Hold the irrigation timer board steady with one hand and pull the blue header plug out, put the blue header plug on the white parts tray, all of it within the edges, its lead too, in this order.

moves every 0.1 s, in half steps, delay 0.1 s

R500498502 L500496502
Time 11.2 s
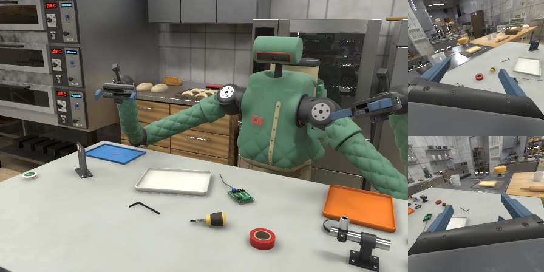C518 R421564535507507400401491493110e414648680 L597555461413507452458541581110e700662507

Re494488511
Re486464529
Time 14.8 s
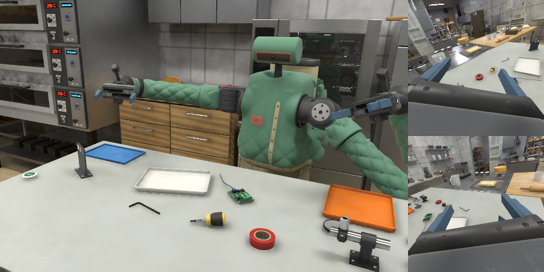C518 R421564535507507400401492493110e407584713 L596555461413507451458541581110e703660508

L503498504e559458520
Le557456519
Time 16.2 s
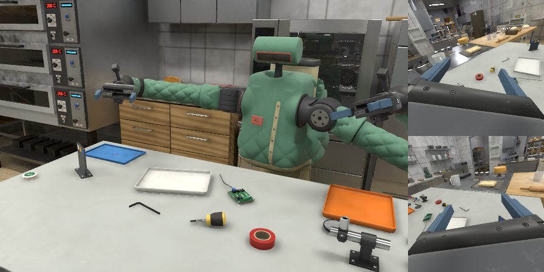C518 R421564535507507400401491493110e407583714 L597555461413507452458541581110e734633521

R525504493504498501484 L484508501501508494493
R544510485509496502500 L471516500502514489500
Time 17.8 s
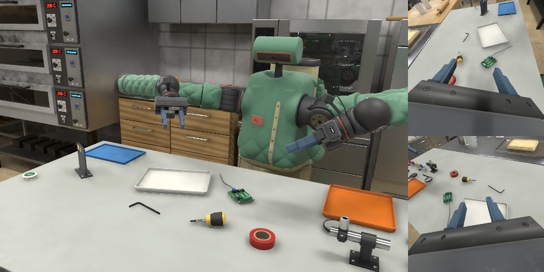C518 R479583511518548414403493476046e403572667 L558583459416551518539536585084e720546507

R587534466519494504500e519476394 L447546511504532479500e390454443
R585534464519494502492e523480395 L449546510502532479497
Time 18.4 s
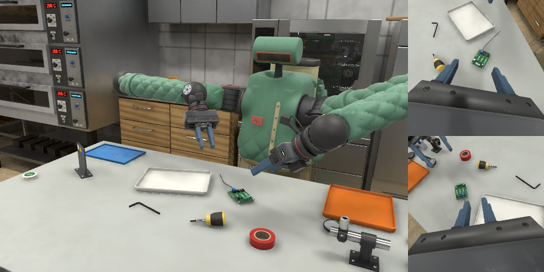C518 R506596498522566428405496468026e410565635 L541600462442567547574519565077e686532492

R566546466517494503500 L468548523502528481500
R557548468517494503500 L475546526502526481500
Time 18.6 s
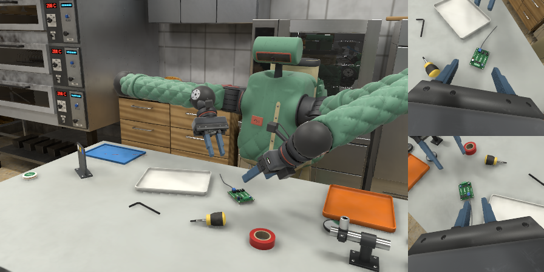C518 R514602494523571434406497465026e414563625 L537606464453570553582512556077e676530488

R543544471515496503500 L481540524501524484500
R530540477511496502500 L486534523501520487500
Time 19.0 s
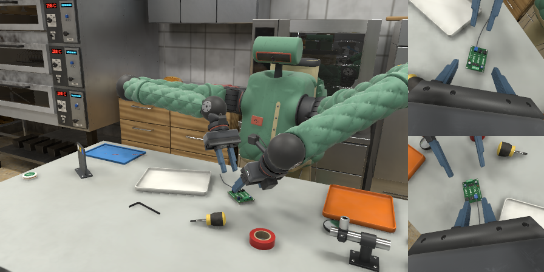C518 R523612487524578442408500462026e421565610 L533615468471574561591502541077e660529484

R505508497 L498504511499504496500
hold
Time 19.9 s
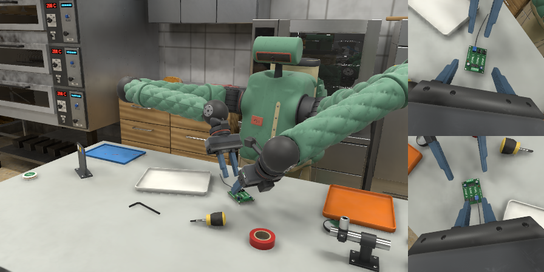C518 R524614486524579443408500461026e422566607 L533616469474574562592500539077e656529484

L501494504
hold
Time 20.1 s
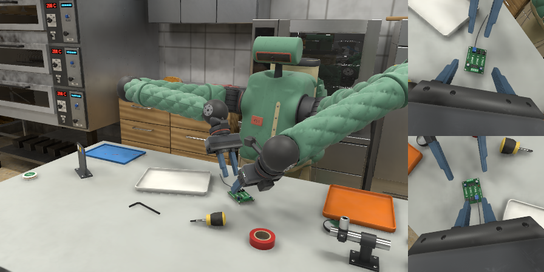C518 R523614486524579443408500461026e422566607 L533616470474574562592500539077e656528484

R500496502
R500498500 L499498504
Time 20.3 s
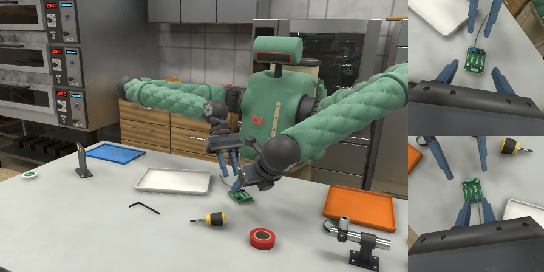C518 R524614486524579443408500461026e422566607 L533616470474574562592500539077e657528484

R503510493 L495510515
R507522484502500500500 L491524526
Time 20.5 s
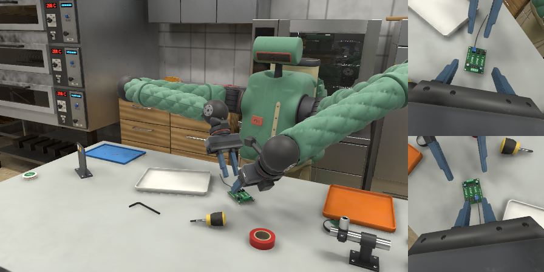C518 R524614486524579443408500461026e422566607 L533616470474574562592500539077e657528484

R508530480 L488532529
R510532480 L488530529
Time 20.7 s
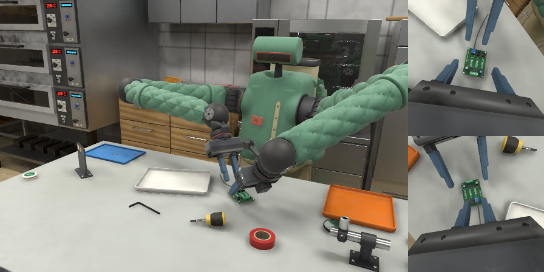C518 R524617483524579444408500461026e423567605 L532620473474574562592500539077e656529483

R509524484 L491522526
R504514491 L494514520
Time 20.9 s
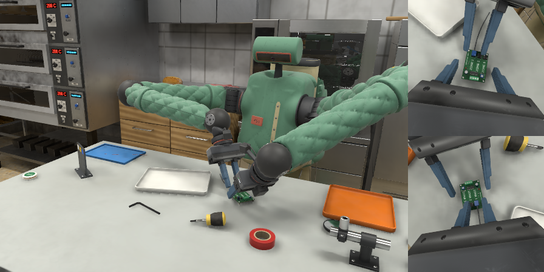C518 R526621481524580444408500461026e425570603 L531623476474574562592500539077e654530483

R502506498 L496506511
hold
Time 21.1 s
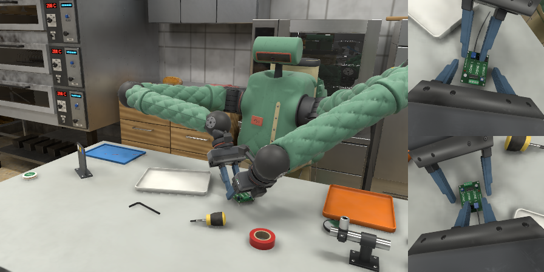C518 R526623480524579444408500461026e425571601 L530625477474574562592500539077e654530483

hold
L500496502500500500460
L500496502500500500460
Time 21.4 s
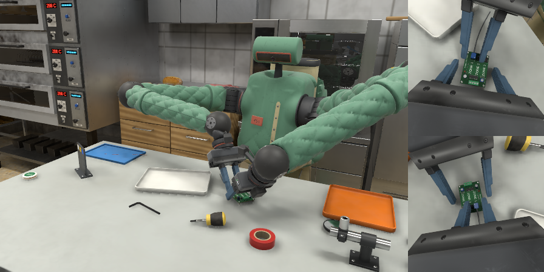C518 R526623480524579444408500461026e425571601 L530625478474574562592500539077e654530482

L500496502500500500460
L500496502500500498460
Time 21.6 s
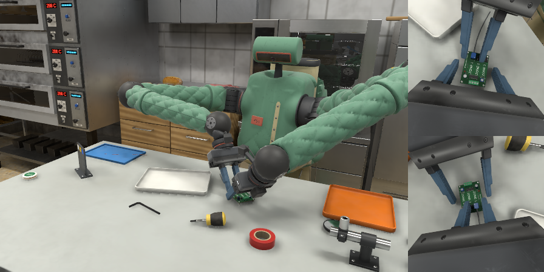C518 R526623480524579444408500461026e425571601 L530625477474574562592500539064e654530482

L498498502500500498460
L499498504500500500490
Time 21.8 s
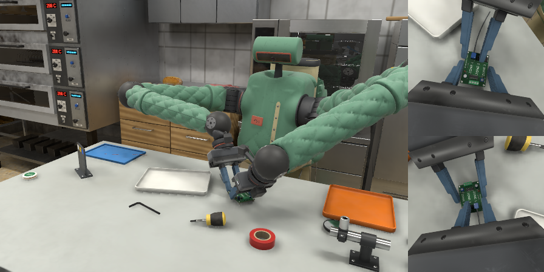C518 R526623480524579444408500461026e425571601 L530625477474574562592499539054e653530482

L501498504500500500490
L500498502500500500490
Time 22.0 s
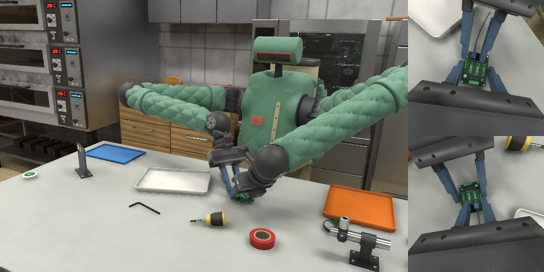C518 R526623480524579444408500461026e425571601 L530625477474574562592500539054e653530482

R500498502500500500474
hold
hold
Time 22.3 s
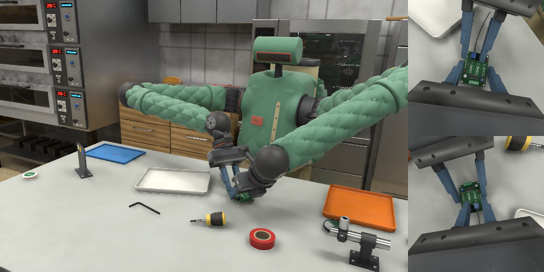C518 R526623480524579444408500461026e425571601 L530625477474574562592500539054e653530482

hold
hold
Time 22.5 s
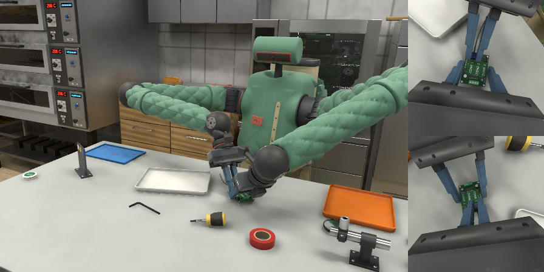C518 R526623480524579444408500461009e425571601 L530625477474574562592500539054e653531482

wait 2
L499506504
R500496502 L499516504
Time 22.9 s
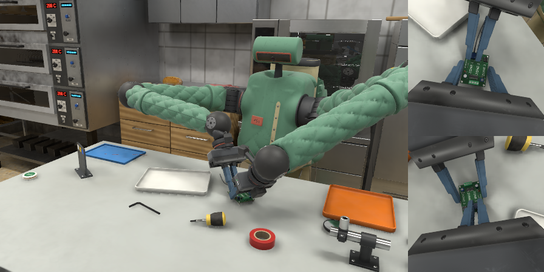C518 R526623480524579444408500461009e425571601 L530625477474574562592500539054e653531482

R500494502 L501518504
R500490502e503502495
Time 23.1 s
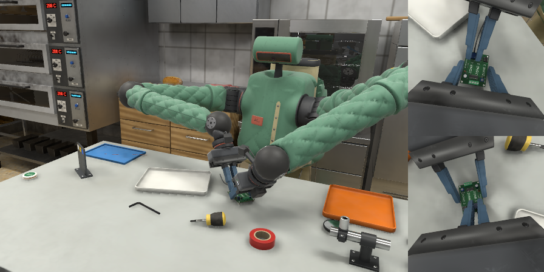C518 R526623480524580444408500461009e425571601 L530625477474574562592500539054e653531482

R500486502e504494497
R500480502
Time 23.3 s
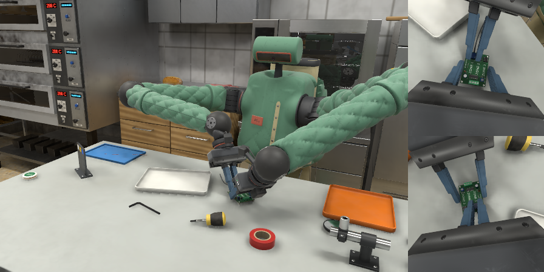C518 R526623480524580445408500461009e426571601 L530625477474573563592500539054e653531482

R500474502
R500470502
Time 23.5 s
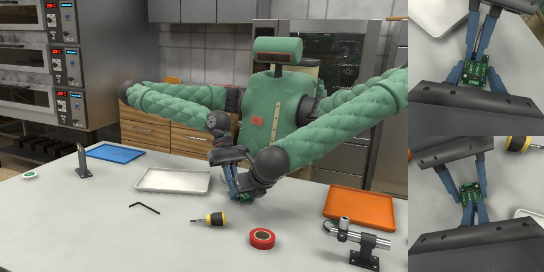C518 R526621480524580445408500461009e426569601 L530625477474573563592500539054e654532482

R498474502
R498474502 L499518504
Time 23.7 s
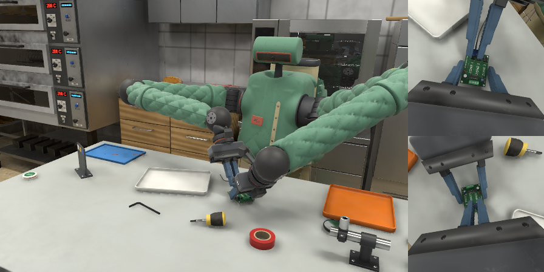C518 R526618480524579444408500461009e426568601 L530625477474573563592500539054e653532482

R498482502
hold
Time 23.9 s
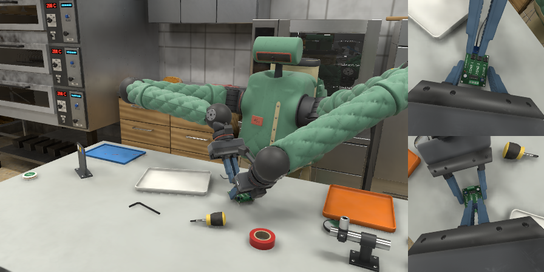C518 R526615480524579444408500461009e426567601 L530625477474573563592500539054e653532482

hold
R500496502 L501518504
hold
R498484502 L501514504
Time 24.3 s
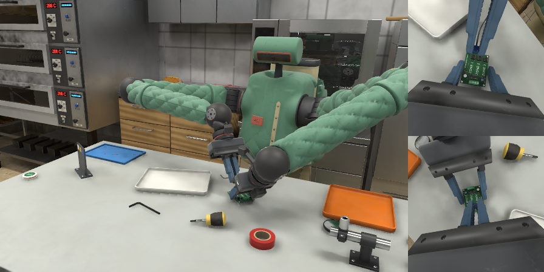C518 R526615480524579444408500461009e426567601 L530625477474573563592500539054e653532482

R497456505500498500500 L501506504
R496428509500492500500 L499500504496500499521
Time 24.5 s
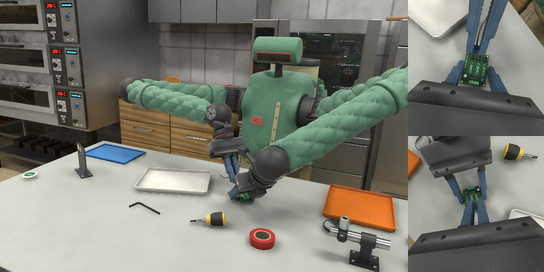C518 R526614480524579444408500461009e426566602 L530625477474573563592500539054e653532482

R491408514500482500500
R475402517500474500500e487486525 L499498504
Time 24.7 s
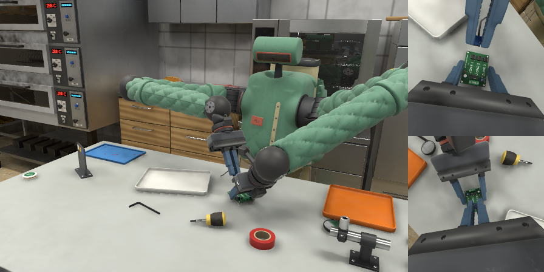C518 R525607480525580445409500459009e426564603 L530625477474573563592500539054e654531482

R451416522500470500500e478502533
R430438525500470498500e471524539 L501494504
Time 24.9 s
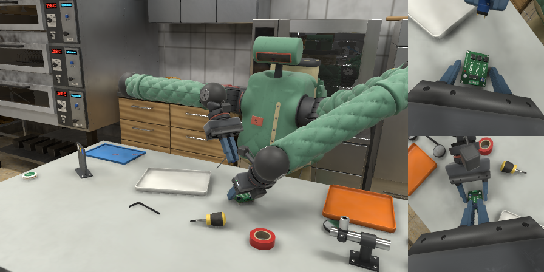C518 R523597482530580448413500450009e424561606 L530625477474574562592500539075e653531482

R412462526500470498500
R403488526500470500500 L502490498
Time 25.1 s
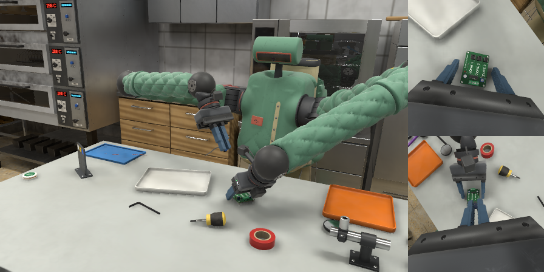C518 R516590484536580451420500441009e421562611 L530625478474574562592500539075e653531482

R405514526500470500500 L505478487
R419540521500470500500 L513462473
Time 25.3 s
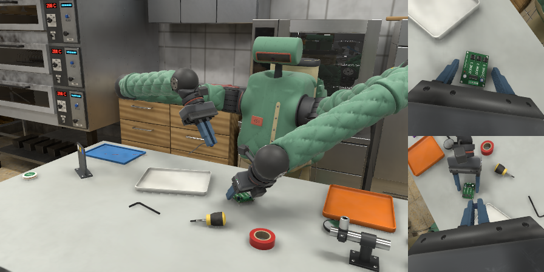C518 R505588487542579456427500432009e417567617 L530625477474574562592500539075e654530482

R444568514500470500500 L519448461
R471590508500472500500 L521438455
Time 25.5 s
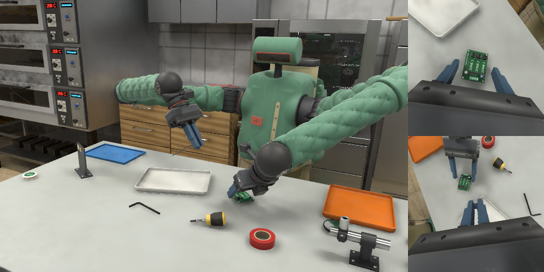C518 R496592489547579461435500424009e414573621 L531621474474574562592500539075e655530483

R495596503500480502500e500562490 L521440455
R504586499500486502500e505550485 L521440455e490492502
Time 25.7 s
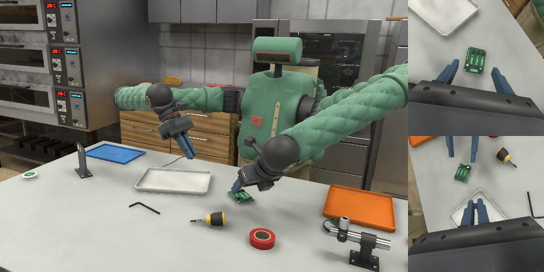C518 R492602490551579466444501417009e413582621 L534615469474574562592500539075e658529484

R506562499e505540485 L519438455
R504542501e504530489 L516442460e481494496
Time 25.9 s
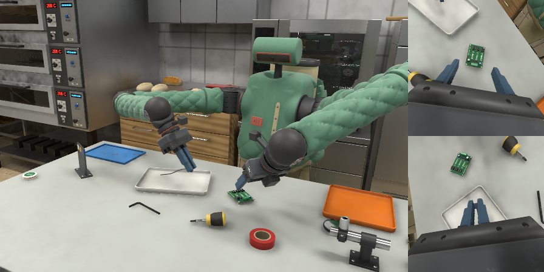C518 R493612489552580469448500414009e413586621 L536609464474574562592500539075e659527485

R503516504 L513460473e485506495
L509474484
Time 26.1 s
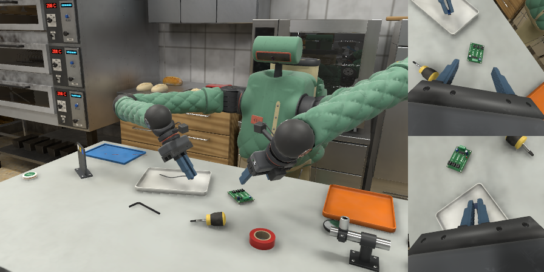C518 R493618489552580470449500414009e413589621 L538602459474574562592500539075e659525486

L505486493
hold
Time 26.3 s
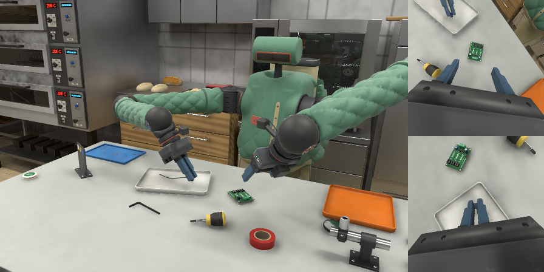C518 R493618489552580470449500414009e413589621 L539599456474574562592500539075e660526486

L499496504
L499496504
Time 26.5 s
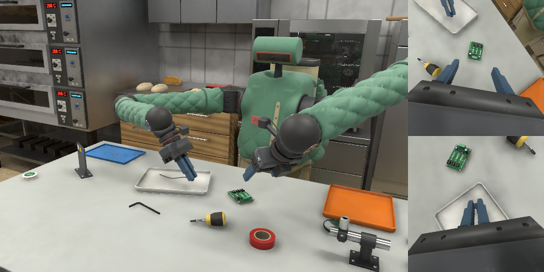C518 R493618489552580470449500414009e413589620 L539599456474574562592500539075e660526486

R500504502
R504516499
R506524499498500498500
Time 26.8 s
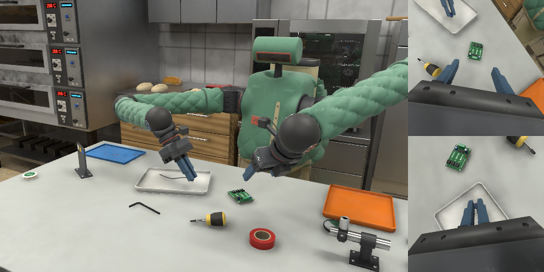C518 R493619489552580470449500414009e413589620 L539599456474574562592500539075e660525486

R504520499
R500512502
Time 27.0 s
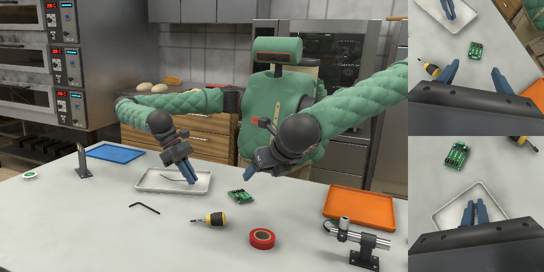C518 R494622489552579469449500414009e413591620 L539599456474574562592500539075e660525486

R499504504
R499500504500500500526
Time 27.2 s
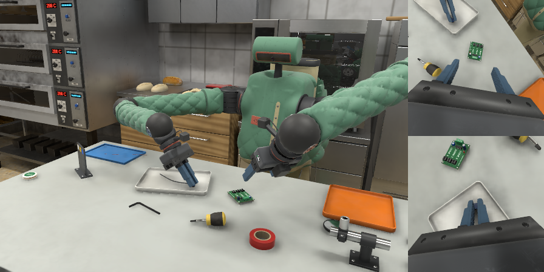C518 R494623488553579469449500414009e413592620 L539599456474574562592500539075e660525486

hold
R500498502
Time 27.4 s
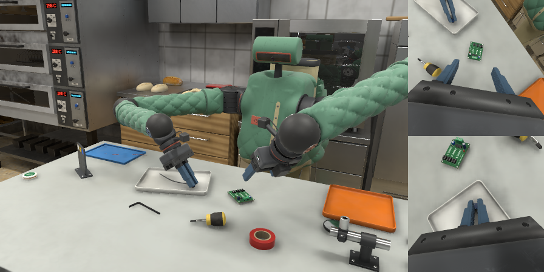C518 R494624489553579469449500414009e413592620 L539599456474574562592500539075e660525486

hold
hold
